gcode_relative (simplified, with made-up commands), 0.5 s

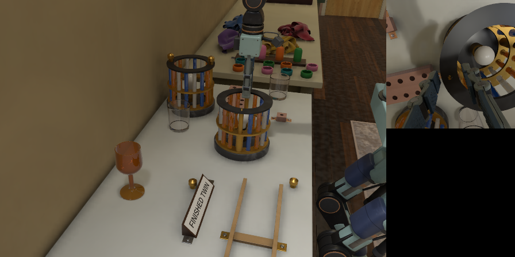R 494 18 177, 1 0 -100, -3 100 0, 40. Base. Camera 371 1114 669, 23 -83 -51, -96 -27 0

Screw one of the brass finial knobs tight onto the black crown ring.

G91 G1 X-2.4 Y1.8 Z41.5 A0.0 B0.0 C1.0 S40.0
